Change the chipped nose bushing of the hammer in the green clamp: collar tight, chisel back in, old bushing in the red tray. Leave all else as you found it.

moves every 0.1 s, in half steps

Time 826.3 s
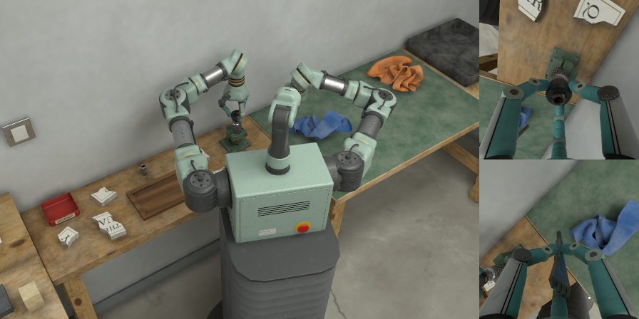C545 R550823650489589545576536446007t500489646i510506646m490506646e621786602 L498826638500600500400500501035t500525646i523488646m478487646e447776589

L499492496500370500500t500484493i476511488m521512489
L499492496500370500500
L499492496500372500500t500486494i478510489m520511490
L499496496500378500500t500483493i475512487m523513488
L499496498500412500500t500481492i473514485m526515486
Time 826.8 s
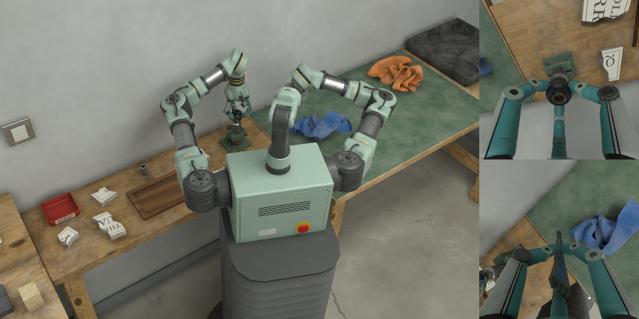C545 R550823650489589545576537446007t500489646i510506646m490506646e621786602 L498825638500600500433500426036t500525646i522487646m477487646e448781589

L499498498500452500500t500479490i471515482m528516483
hold
Lt500484493i477511488m522512488
L499496496t500486494i479510490m521511490
hold
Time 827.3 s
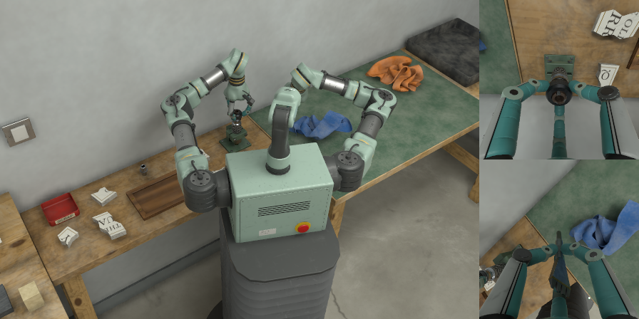C545 R550823650489589545576537446007t500489646i510506646m490506646e621786602 L498825638500600500458500409035t500525646i522487646m477488646e449782589

L499486496
L499468496
L497448497
L497434497
L504430486500504500500t500484493i478512489m523511488
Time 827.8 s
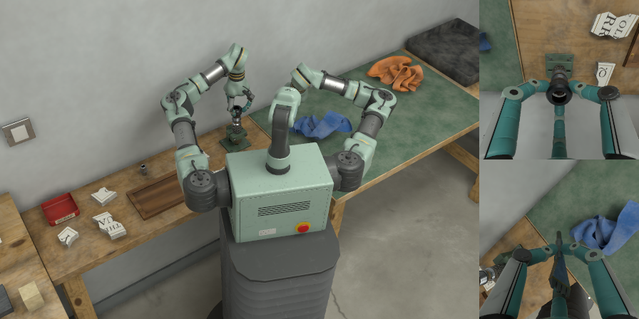C545 R550823650489589545576536446007t500489646i510506646m490506646e621786602 L498820638500600500458500409036t500526646i522487646m477488646e449777589

L516440470500512500500t500482492i476513487m526513486
L533462446500522500500t500479490i473515484m528515484
L549486422500534500500i471515483m529516483
L559512406500542500500t500479490
L558530404500544500500e504542505
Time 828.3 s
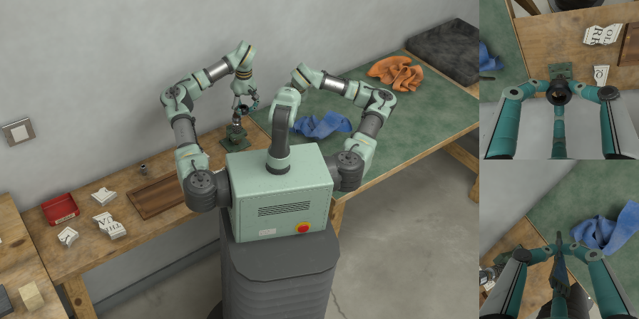C545 R550823650489589545576537446007t500489646i510506646m490506646e621786602 L505812627500600500443500418035t500525645i522487646m477487646e449773589

Rt500510495m515490490 L551550417500540500500
L540568435500534500500
L527592454499528498500
L514610472499524498500
L505624484497520499500
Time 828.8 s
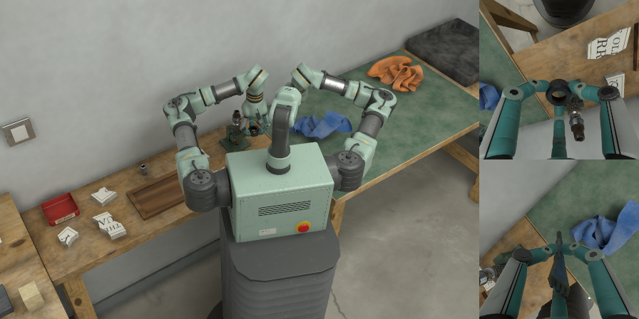C545 R550823650489589545576537446007t500489646i510506646m490506646e621786602 L514828614500600500424500434035t500525645i522487646m477487646e450786590

L500632492498518501500
L498630494500514500500
L499620496500512500500
L499602496502510499500
L499580496
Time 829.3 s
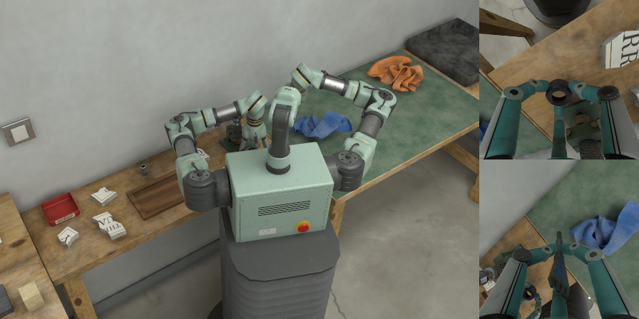C545 R550823650489589545576537446007t500489646i510506646m490506646e621786602 L514855614500600499418499443035t500525645i522487646m477487646e450804587

L499558496
L499540498
L499524498
hold
L499502496
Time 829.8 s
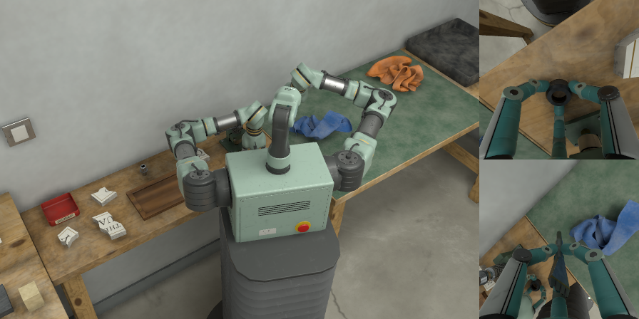C545 R550823650489589545576537446007t500489646i510506646m490506646e621786602 L514864614500600500417500444035t500525645i522487646m477487646e450810585

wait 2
Lt500484493i478512489m523512488
L499498498t500494498i492504497m508504497
L499498498500502500500t500501500i501500500m499500500
L499492498500504500500t500502500i502499500m498499500
L499472498500508500500t500503500i502498500m498498500
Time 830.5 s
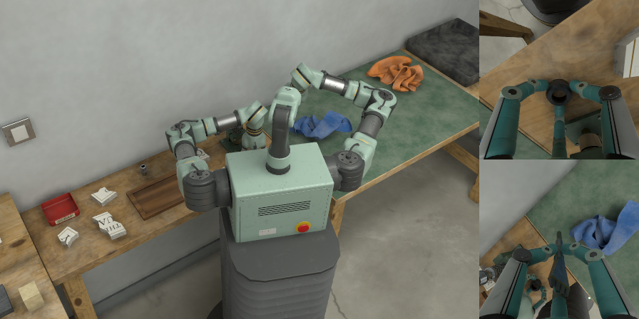C545 R550823650489589545576537446007t500489646i510506646m490506646e621786602 L514864614500600500416500445040t500528646i524486646m475486646e450810585

L499444496500508500500t500503500i503498500m497498500
L499408496
Rt499511494i486492491m516492490 L497384497500500500500t500502500i503499500m498499500
L497368497500494500500t500502500m499499500
L497360499500492500500i502499500m499499500
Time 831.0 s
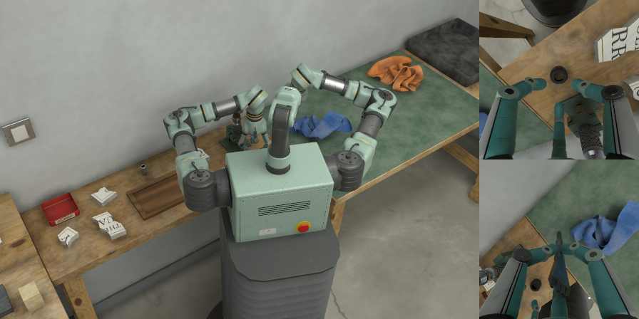C545 R550823650489589545576537446007t500489646i510506646m490506646e621786602 L514843614500600501416500446047t500531646i527484646m472484646e449798588

L497360499
L495362504498496501500t500501501
L486376515
L475394533
L459420555
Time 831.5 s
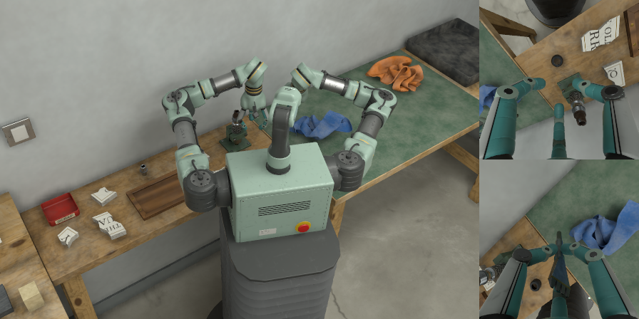C545 R550823650489589545576537446007t500489646i510506646m490506646e621786602 L512819616500600500417500444050t500533647i528483646m472484646e450777590

L444444576
L433464592
L431480599
L443504579502500499500e509500501
L463522549
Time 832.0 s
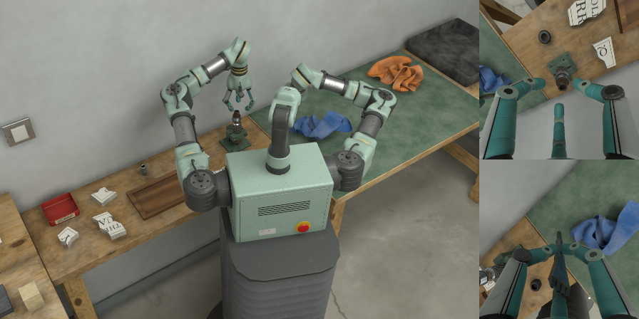C545 R550824650489589545576537446007t500489646i510506646m490506646e621786602 L499813636500600499417500444050t500533647i528483646m471484646e449769588

L481524521
L492512507
hold
hold
hold
L499510496t500494500i496503500m504502500
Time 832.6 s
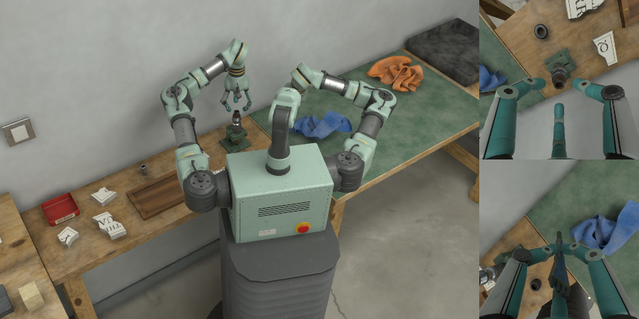C545 R550823650489589545576537446007t500489646i510506646m490506646e621786602 L498815638500600500417500444050t500533647i528483646m471484646e449771589

L499522496
L499530496t500494500i496502500m504502500
L499530496t500494500i496502500m504502500
L497528497t500494500i496502500m504502500
L497524497t500494500i496502500m504502500
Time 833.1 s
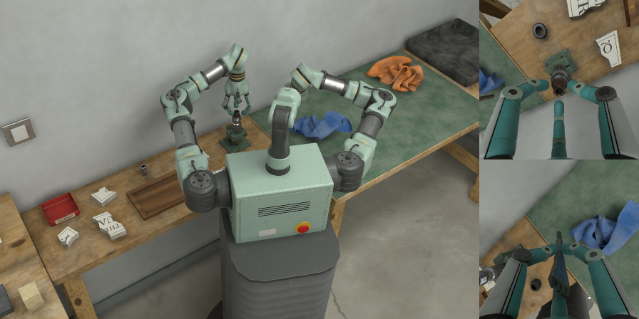C545 R550823650489589545576537446007t500489646i510506646m490506646e621786602 L498821638500600500417500444034t500523647i523487647m477487646e449775589

Lt500494500i496502500m504502500
Rm515491490 Lt500494500i496502500m504502500
L499500496t500494500i496503500m504503500
Lt500500499i496503500m504503500
Lt500501499i496503500m504503500
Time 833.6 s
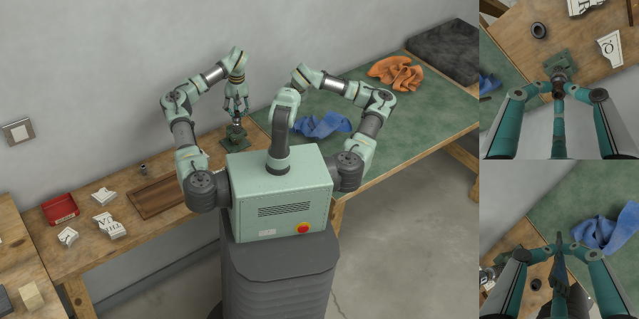C545 R550823650489589545576537446007t500489646i510506646m490506646e621786602 L498823638500600500417500444022t500517647i517490647m483490647e448777589

Li496502500m504502500
Li500499500m504502500
L499494496t500492497i491504496m508504496
L498478494t500485493i483509490m516509490
L498458494i482510490m516509490
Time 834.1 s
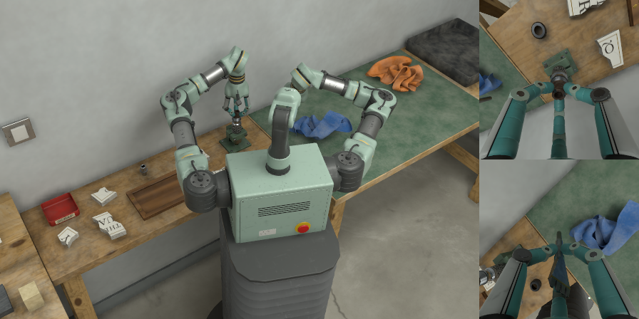C545 R550823650489589545576537446007t500489646i510506646m490506646e621786602 L498823638500600500417500444018t500517646i515491647m486492647e448777589

L499438496i483511490
L496426495502500499500
L484426488506500500500t500486493i481512488m517509490
L468434477511500501500t500484492i479513486m519510488
L437462459522500504500t500482490i477515484m521512486
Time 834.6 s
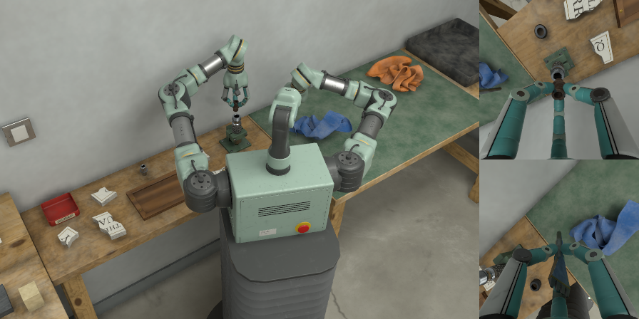C545 R550823650489589545576537446007t500489646i510506646m490506646e621786602 L496809637500600503417501444016t500516646i515492646m487492646e447767587

L411488444530500503500
L392510431537500505500i477513484
L385518427541500504500m519513487
L382520424540500506500e362550415
L382520424537500505500
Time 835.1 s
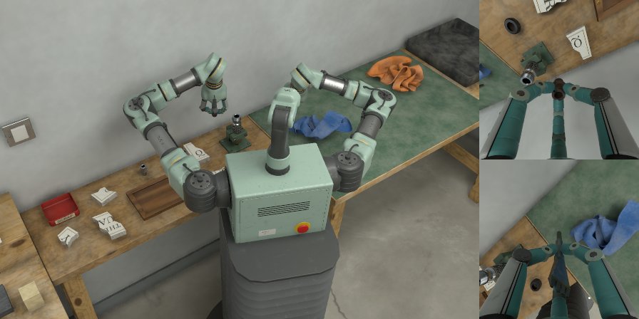C545 R549823650489589545576536446007t500489646i510506646m490506646e621786602 L475810625496596529417513446016t500516646i515493646m488492645e419773574

L384520423530500507500
L382522426521500508500
L383522428511498509500
L383522428502498508500
L384520430495498510500i476512485m519514487
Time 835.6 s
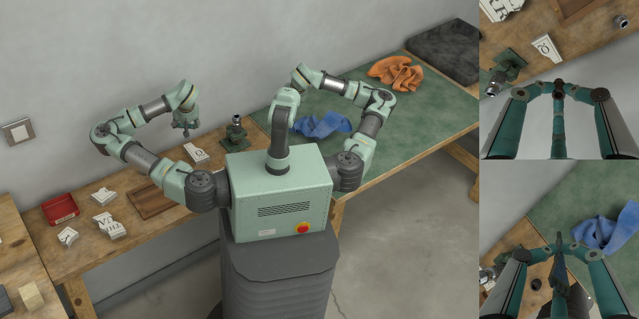C545 R549823650489589545576536446007t500489646i510506646m490506646e621786602 L450815610491590543416517448016t500516646i515493646m488492645e396780551

L384520430488498510500
L384520430485496511500
L384520430485496511500
L385520429487496512500
L385520429490496516500
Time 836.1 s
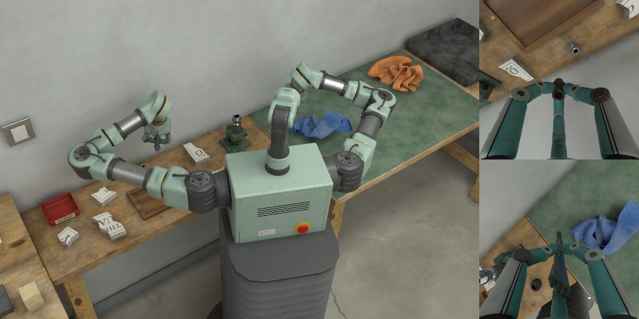C545 R549823650489589545576536446007t500489646i510506646m490506646e621786602 L425820596484592534417506445016t500516646i515493646m487492645e385782528

L385520429493496517500
L385520429495496518500
L385520429497496518500
L385520429498496520500
L384520430497498516500t501482491m518515487
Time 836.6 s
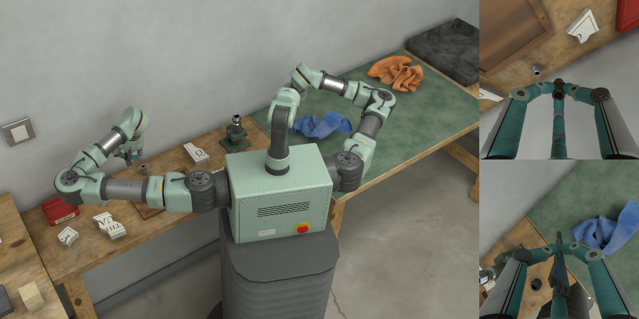C545 R549823650489589545576536446007t500489646i510506646m490506646e621786602 L400825581472591531418494443016t500516646i515493646m487492645e381783503

L384520430495498510500
L384518430490498503500
L384518430488498495500
L382518430483498486500
L382518432478500477500e505500463
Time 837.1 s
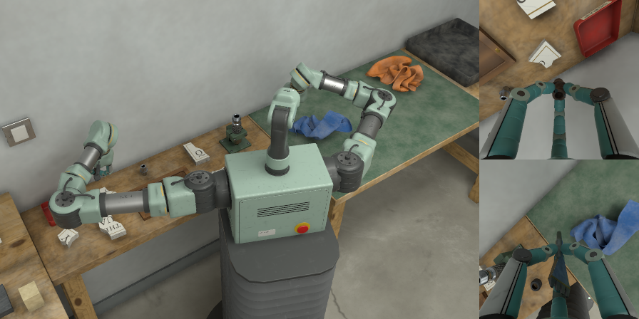C545 R549823650490589545576536446007t500489646i510506646m490506646e621786602 L375830567471593524419489443016t500516646i514492646m487493645e383781483

L380518433476500472500e501504489
L382518432475500468500
L383518434475500468500
L388520437475500468500
L413530450480500477500
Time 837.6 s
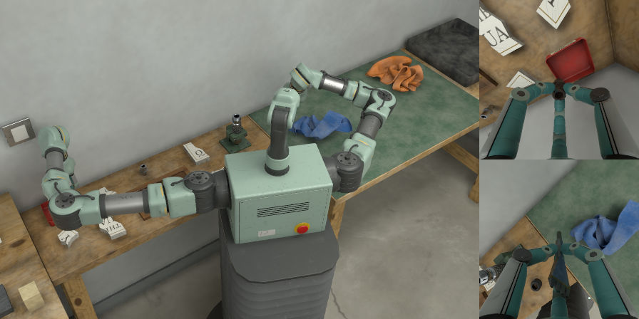C545 R549823650490589545576536446007t500489646i510506646m490506646e621786602 L350835552493600506417498444016t500516646i514492646m486493645e383782484

L445540465487500485500
L475534481
L491518490497500499500
Rt500512494m514491491 L501504496
Lt501481489i478513485m519512487
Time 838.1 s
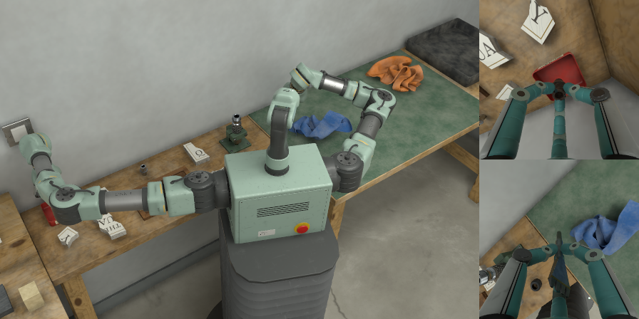C545 R549823650490589545576536446007t500489646i510506646m490506646e621786602 L343841548500600500417500444016t500516646i514492646m486494645e382783489

hold
hold
hold
hold
L506494500
hold
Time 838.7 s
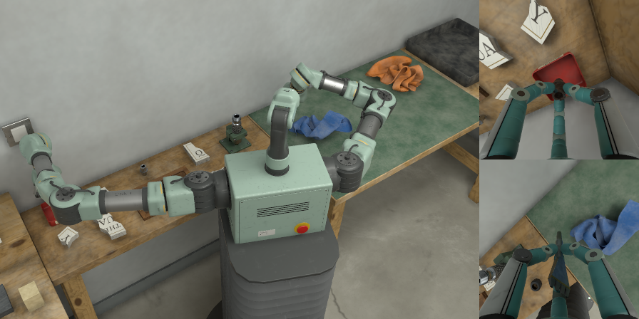C545 R549823650490589545576536446007t500489646i510506646m490506646e621786602 L343841548500600500417500444016t500516646i514492646m487493645e382783489

L506494500
hold
L504496499
hold
hold
L501520497
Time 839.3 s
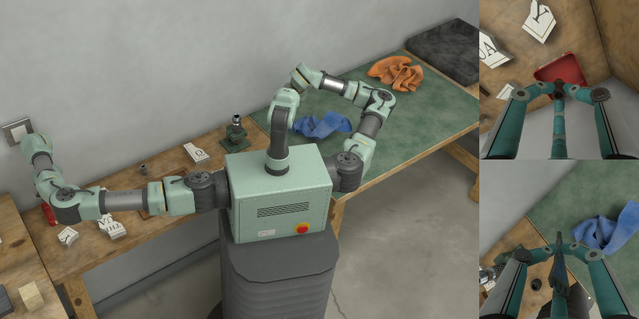C545 R549823650490589545576536446007t500489646i510506646m490506646e621786602 L343841548500600500417500444016t500516646i514492646m487493645e382783489

L501542496
L500556494
L500554494t501482490m519513487
L501546496500500500500
L501540497
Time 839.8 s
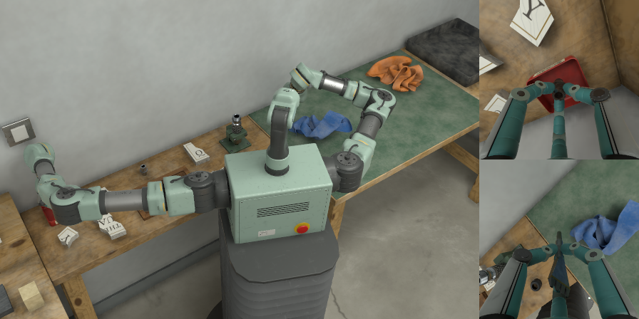C545 R549823650490589545576536446007t500489646i510506646m490506646e621786602 L343853548500600500417500444016t500516646i514492646m487493645e382784489

L502530499
L502522499
L503512497
hold
L503500497
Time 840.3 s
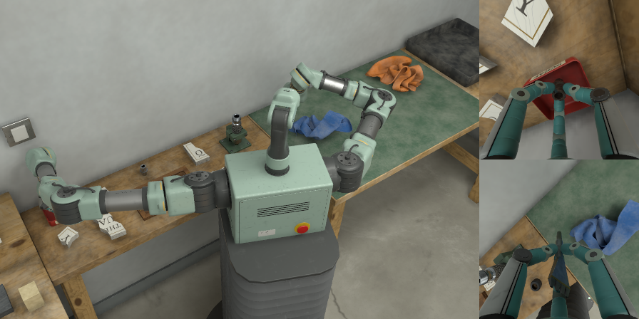C545 R549823650489589545576536446007t500489646i510506646m490506646e621786602 L343856548500600500417500444016t500516646i514492646m487493645e382784490

hold
hold
Lt501491496i488507494m510507495
L503498497t500501500i499500500m501500500
Lt500501500i501499500m499499500
L501492497t500502500i502499500m498499500
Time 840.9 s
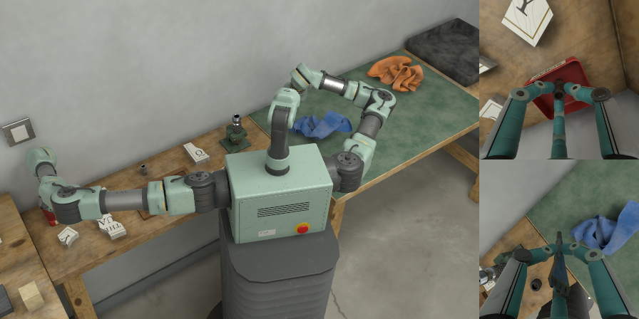C545 R549823650490589545576536446007t500489646i510506646m490506646e621786602 L343856548500600500417500444019t500518646i516492646m485492646e382785490

L501472497t500503500i503498500m497499500
L503448497t500508500i507496500m493496500
L508424500501500502500t500513500i512493500m488493500
L517414507504500505500t500511500
L544430526509500514500
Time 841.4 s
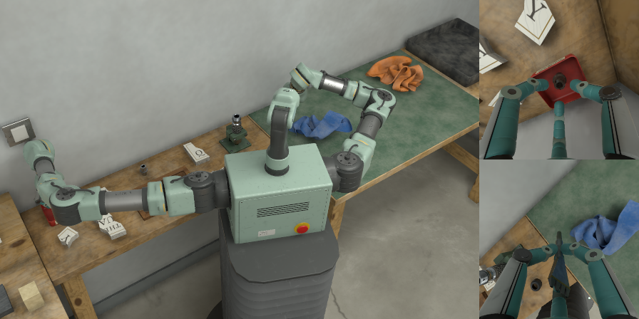C545 R549823650490589545576536446007t500489646i510506646m490506646e621786602 L343848548500600500417500444040t500528646i524486646m476487646e382783488

L575454546516500524500t500503500
L601476561523500533500
Re496500499 L616486568528500535500e505502475
L621492573527500533500
L622494575525500528500
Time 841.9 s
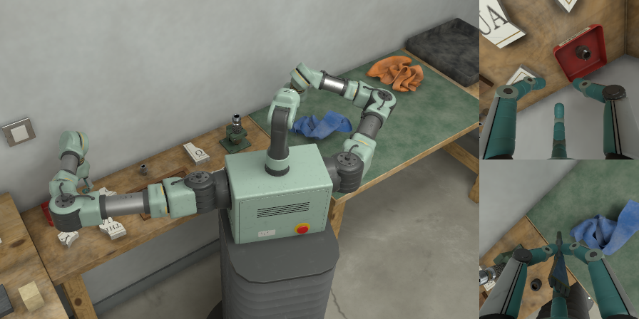C545 R549823650490589545576536446007t500489646i510506646m490506646e621786602 L362841561477596515418490443050t500533646i529484646m472484646e383782482

L620496575519500519500
L618500574511500509500
L618502574504502499500
L616504577498502488500e492514614
L614504577492502480500e498510626
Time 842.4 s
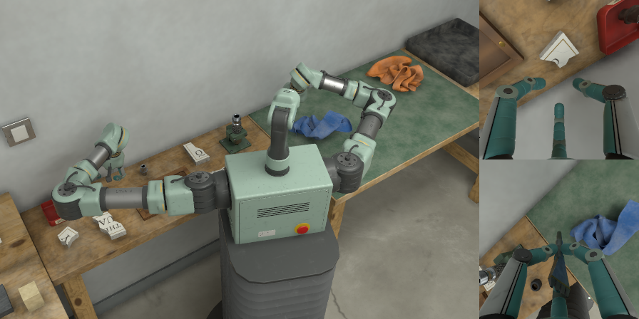C545 R549823650490589545576536446007t500489646i510506646m490506646e621786602 L386841577471593523419489443050t500533646i529484646m472484646e381785497

L612504578488500474500e505508630
L609506575485500471500e514512630
L604508570485502471500e519512622
L578514555489502478500
L549518535493502485500
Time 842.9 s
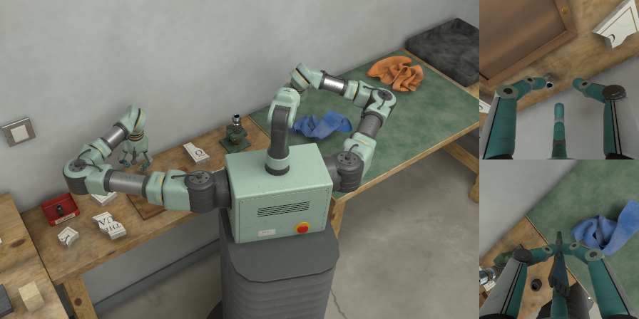C545 R549823650490589545576536446007t500489646i510506646m490506646e621786602 L408843593490599513417499444050t500533646i529484646m472484646e383787521

L524516516
L510506505
L503500501500500500500
hold
hold
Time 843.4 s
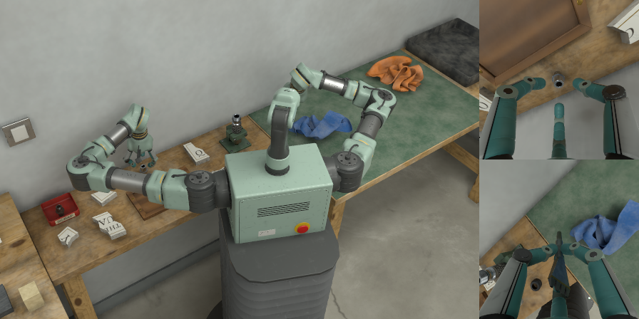C545 R549823650490589545576536446007t500489646i510506646m490506646e621786602 L411846595493599512417500444050t500533646i529484646m472484646e384788525

hold
L500516506t500496500i496502500m504502500
L497534516
L497544516t500496500
L499542511t500496500i496502500m503502500
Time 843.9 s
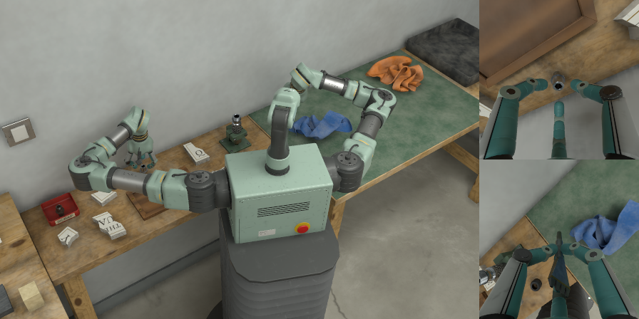C545 R549823650490589545576536446007t500489646i510506646m490506646e621786602 L410850597493599511417500444042t500529646i525486646m475486646e385790526

L501536502t500496499i495503498m505503498
L501532497t500498500i498501500m502501500
L501520497t500496499i494503498m506503498
Lt500490497i487507495m513507495
Lt500499500i499501500m502501500
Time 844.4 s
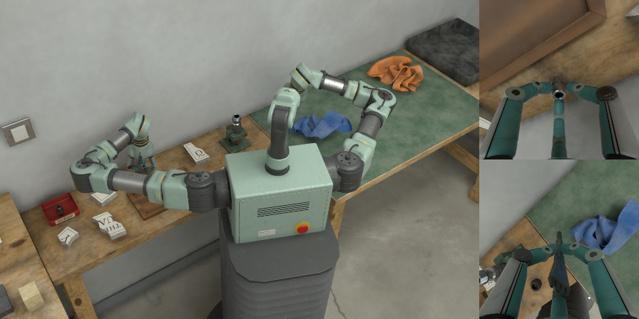C545 R549823650490589545576536446007t500489646i510506646m490506646e621786602 L410857598493599511417500444021t500520644i515491643m485491643e385793527

Rt500512493i486493492 L501498497t500504502i505497503m495497503
Li509495504m491495504
Li505497502m495497502
Li501499500
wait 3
Lt500495500i496502500m505503500
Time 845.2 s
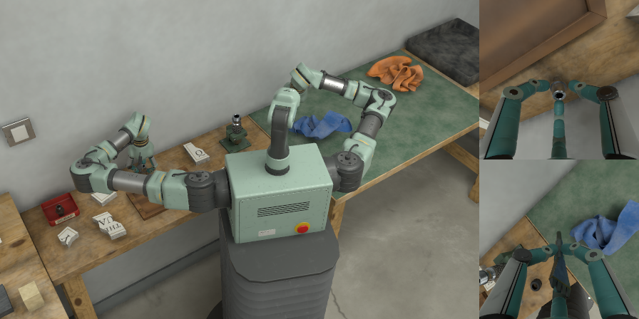C545 R549823650490589545576536446007t500489646i510506646m490506646e621786602 L410857598493599512417500444035t500526647i522487646m478487647e385793527

hold
Lt500495500i496502500m505503500
Lt500495500i496503500m505503500
Lt500495500i496503500m505503500
Lt500495500i496503500m505503500
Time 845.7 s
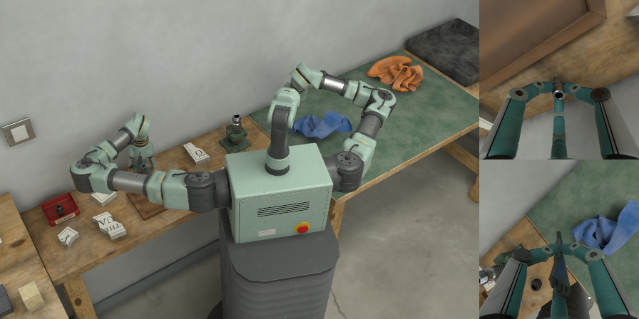C545 R549823650490589545576536446007t500489646i510506646m490506646e621786602 L410857598493599512417500444020t500517647i516491647m485491647e385793527

Li496502500m501501499
Lt500493497i492505496m510506495
Lt500486492i483510489m519511488
L502494499t500486492i483510489m519511488
L503476497t500487493m517510489
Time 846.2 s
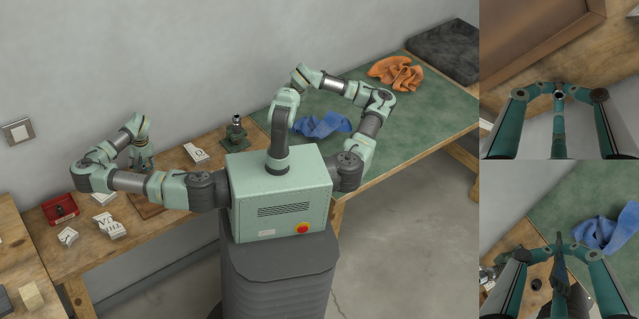C545 R549823650490589545576536446007t500489646i510506646m490506646e621786602 L410857598493599511417500444016t500516646i515492646m487492646e385793527

L505452496503500501500i484508491
L508424491i483508491m516510491
L515408489
L534406496506500500500t500486493i481509489m518512489
L557414507511500501500t500484492i479510487m520513487
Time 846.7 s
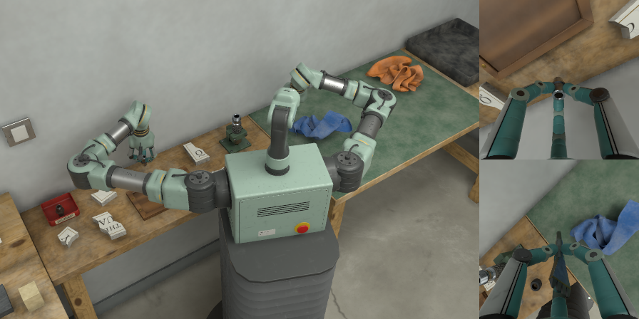C545 R549823650490589545576536446007t500489646i510506646m490506646e621786602 L412843597492599513417501444016t500516646i515492646m487492646e385788526

L584428526519500500500t500482490i476512485m522514485
L603442541525500500500
Ri486492491m514492491 L616450549529502499500e527492573
L621454552529502499500
L621454552529502499500
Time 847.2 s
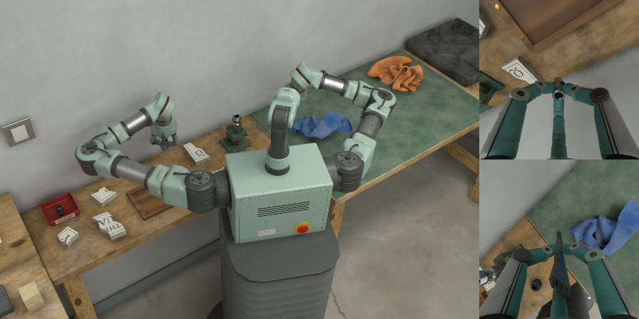C545 R549823650490589545576536446007t500489646i510506646m490506646e621786602 L432831605492595530417510445016t500515646i515492646m487492646e389785538

L621454552525502500500
L622454554518502498500
L622454556
L620452557499500498500
L620454557491500499500
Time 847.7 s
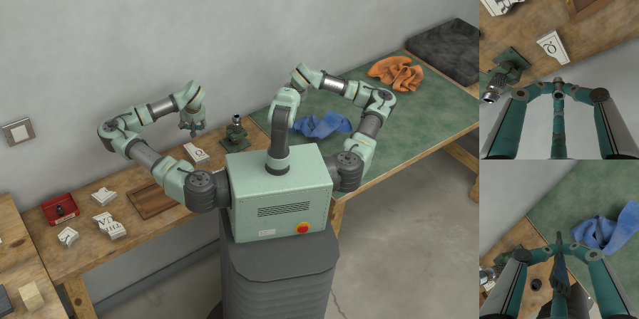C545 R549823650490589545576536446007t500489646i510506646m490506646e621786602 L460821619493591540417516447016t500515646i515492646m487492646e402782560

L620452557483500499500
L620452557475500500500
L620452557470500499500
L620452557468498498500i476511485m521515485
L615458554470498497500
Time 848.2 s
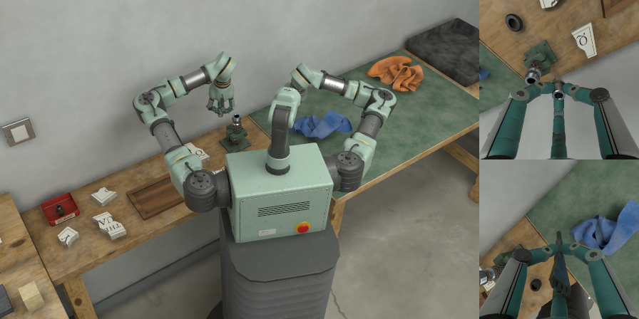C545 R550823650489589545576536446007t500489646i510506646m490506646e621786602 L485812631493598521417506445016t500515646i515492646m487492646e428771580

L606466551472500498500
L577492537481500500500
L546516521489500499500
L517532507
L503534501
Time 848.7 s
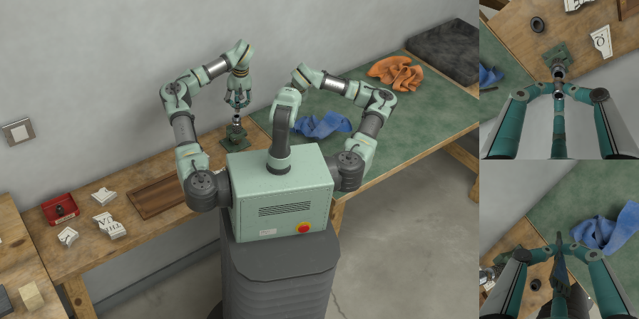C545 R550823650489589545576537446007t500489646i510506646m490506646e621786602 L499813637494599509417500444016t500515646i514492646m487492646e448767588

L497522499
L499510496
hold
hold
hold
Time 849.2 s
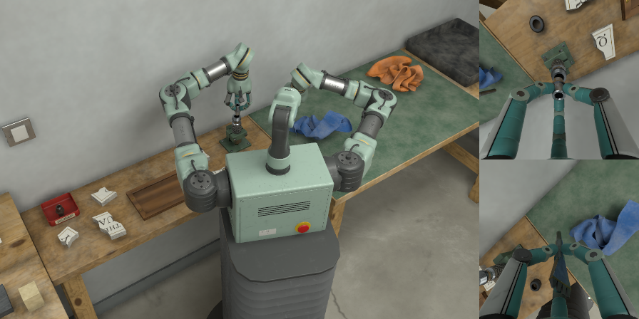C545 R550823650489589545576537446007t500489646i510506646m490506646e621786602 L499815638494599510417500444016t500515646i514492646m487492646e448770588

hold
hold
L497498497
L494498495
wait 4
L497500497498500501500
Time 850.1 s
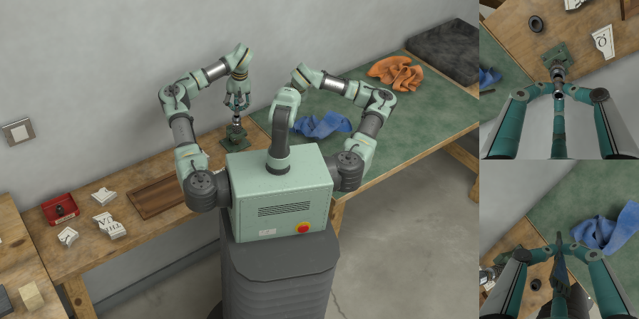C545 R550823650489589545576537446007t500489646i510506646m490506646e621786602 L498816637494599510417500444016t500515646i514492646m487492646e447770588

L497506497
L499510498
L499516498
L499520496499500498500
L497524497
